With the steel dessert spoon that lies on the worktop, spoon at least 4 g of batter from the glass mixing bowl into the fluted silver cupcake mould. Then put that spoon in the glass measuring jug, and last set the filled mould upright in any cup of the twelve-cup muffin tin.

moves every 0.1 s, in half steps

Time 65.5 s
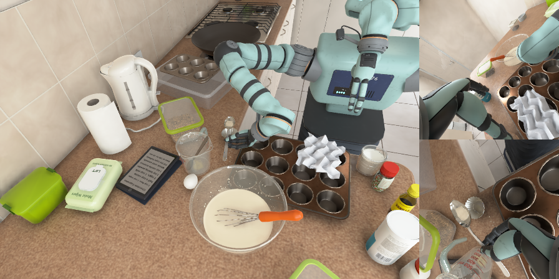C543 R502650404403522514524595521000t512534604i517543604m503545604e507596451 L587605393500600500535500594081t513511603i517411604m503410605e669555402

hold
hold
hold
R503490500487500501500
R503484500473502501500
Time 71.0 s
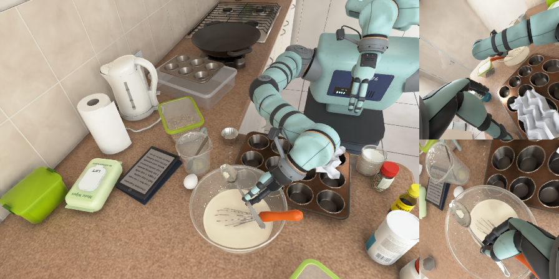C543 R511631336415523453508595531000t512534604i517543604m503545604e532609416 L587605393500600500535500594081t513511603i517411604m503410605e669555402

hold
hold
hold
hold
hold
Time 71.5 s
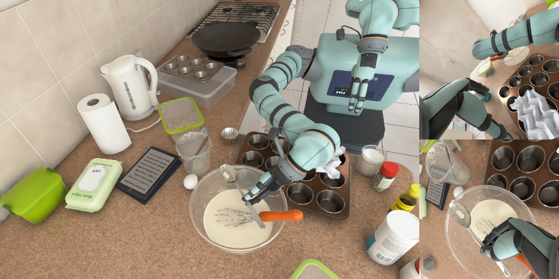C543 R511631336415523453508595531000t512534604i517543604m503545604e532609416 L587605393500600500535500594081t513511603i517411604m503410605e669555402

hold
R497512508479498481500
R494526511458496462500
R491528514452494455500
R491530517447494451500
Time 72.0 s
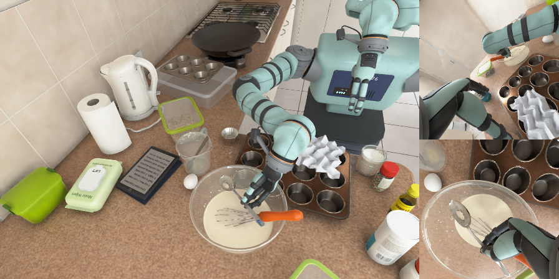C543 R510637337423530443534594504000t512534604i517543604m503545604e520613425 L587605393500600500535500594081t513511603i517411604m503410605e669555402

R495540518435492438500e414554598
R501546518428488430500
R501526516452492455500
R501504507482496484500
Rt506526486m500493497
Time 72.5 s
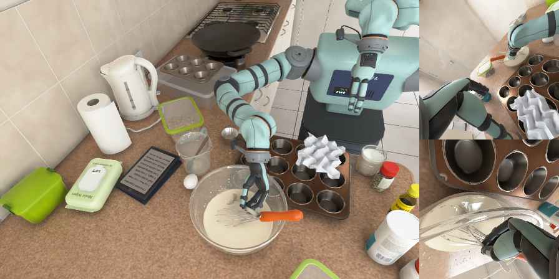C543 R510644339439530427566570473000t511535604i517543604m503546605e504625445 L587605393500600500535500594081t513511603i517411604m503410605e669555402

hold
hold
R500494503506502506500
R502476496535506533500
R503454486566510564500m501494498
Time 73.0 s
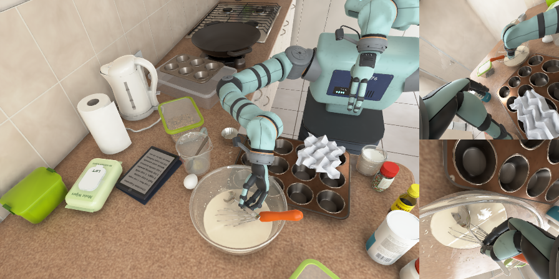C543 R509642339432532434553584485000t512534604i517543604m502545605e507622440 L586605394500600500535500594081t513511603i517411604m503410605e669555402

R513436479582512577500
R522432482580514578500
R519450493554510556500
R510474502526504527500
R501492504510502510500
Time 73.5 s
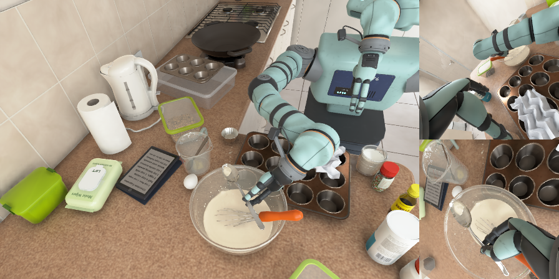C543 R511631336414522454508595529000t512535604i517543604m502545605e531609417 L587605393500600500535500594081t513511603i517411604m503410605e669555402

hold
hold
R503496503
hold
hold
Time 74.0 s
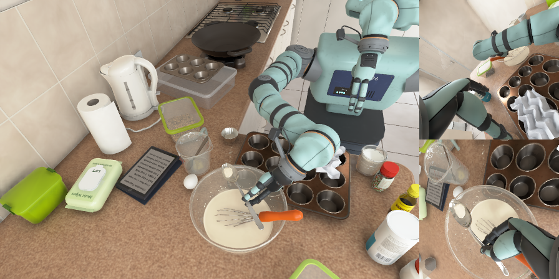C543 R511631336414522454508595530000t512535604i517543604m502545605e532609416 L587605393500600500535500594081t513511603i517411604m503410605e669555402

hold
R503496503
hold
Rm501494497
hold
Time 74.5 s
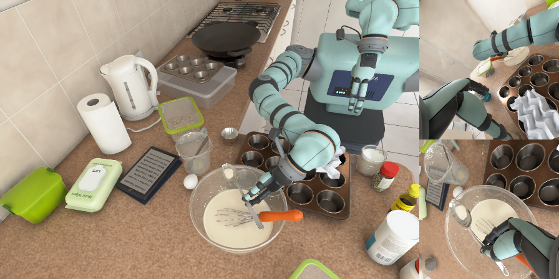C543 R511631336414522454508595530000t512535604i517543604m502545605e532609416 L587605393500600500535500594081t513511603i517411604m503410605e669555402

hold
hold
hold
hold
hold
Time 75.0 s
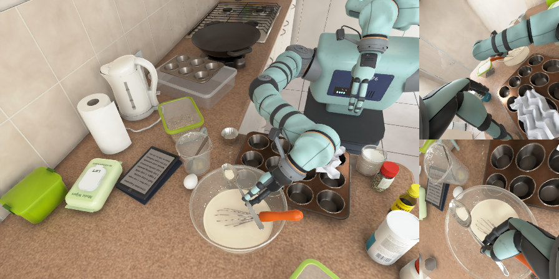C543 R511631336414522454508595530000t512535604i517543604m502545605e532609416 L587605393500600500535500594081t513511603i517411604m503410605e669555402

hold
hold
R501492513500502500500
R501488524500506500500
R498484541500510500500
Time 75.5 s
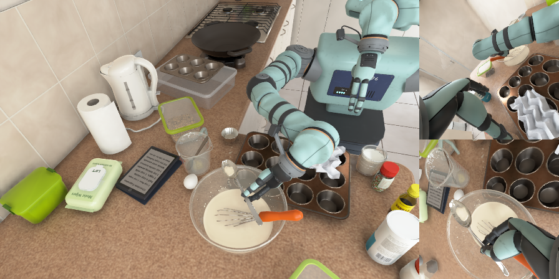C543 R511630339413522457509595529000t512535604i517543604m502545605e530608418 L587605393500600500535500594081t513511603i517411604m503410605e669555402

R496480559500516500500
R494480578500522500500t505526487i498482490m501493497
R492484590500526500500
R492488596500528500500
R491494597500528500500t504526486i498483491m501493496
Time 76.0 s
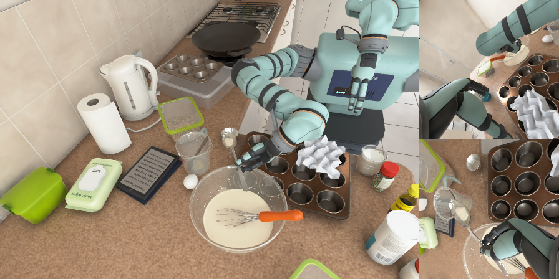C543 R508627362405521476514596526000t513534604i519543604m502545605e520601429 L587605393500600500535500594081t513511603i517411604m503410605e669555402

R491496597501528499500
R491498597501530499500
R491504595500530500500i498481489m501494497
R491512589500528500500e485468548
R492530579500524497500e488478539
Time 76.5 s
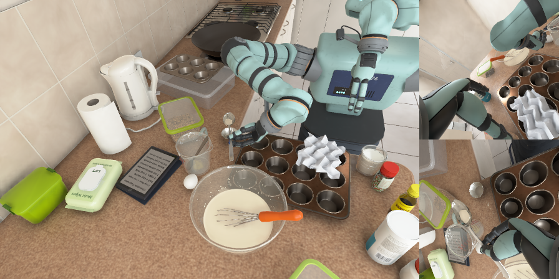C543 R505630388402521499520596521000t513535604i518544604m502544605e513590444 L587605393500600500535500594081t513511603i517411604m503410605e669555402

R494548566500520497500
R494558555501516499500i498482490
R496560548501514499500
R499554540500512500500
R501544533500510500500i498481489
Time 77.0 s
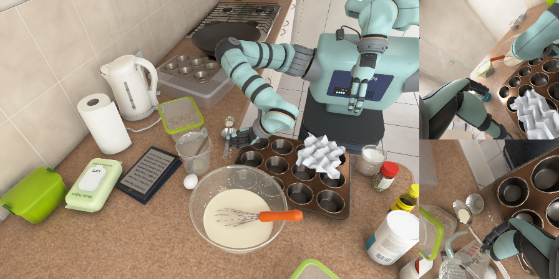C543 R503646401403521512523596518000t513535604i517544604m502544605e508593450 L587605393500600500535500594081t513511603i517411604m503410605e669555402

R501530524500508500500
R500516514
R501506507
hold
Ri497482490
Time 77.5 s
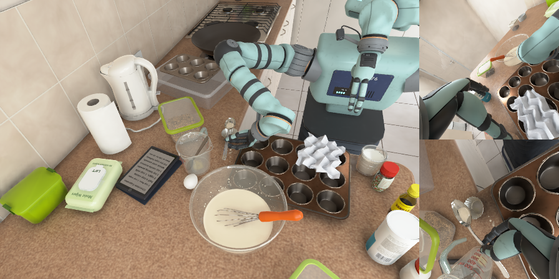C543 R502650404403521514524596518000t513535604i518544604m502545605e507595451 L587605393500600500535500594081t513511603i517411604m503410605e669555402

hold
hold
hold
hold
R504496499
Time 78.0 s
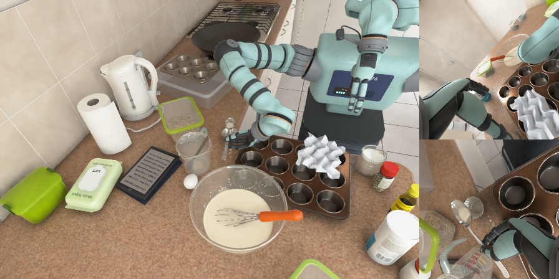C543 R502650404403521514524596518000t513535604i519544604m502545605e507595451 L587605393500600500535500594081t513511603i517411604m503410605e669555402

hold
hold
hold
R501490501489500500500
R503484500473500501500
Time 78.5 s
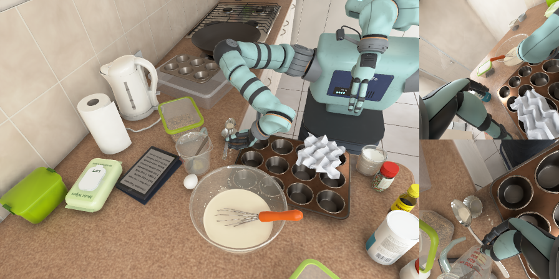C543 R503649403403522513524596512000t513535604i519544604m502545605e507595452 L587605393500600500535500594081t513511603i517411604m503410605e669555402

R503478500460502502500
R501472501450500503500
R503470506445498503500t503525487i497482490m501493496
R505470511445498503500
R505468517446498504500
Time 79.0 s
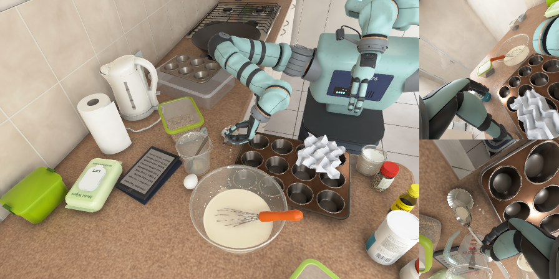C543 R503642404403524501522591465000t513535604i518544604m502544604e502596467 L587605393500600500535500594081t513511603i517411604m503410605e669555402

R505468520449496504500
R507474519457496505500
R505480514469498502500
R503488509484500501500
R503492503496500501500
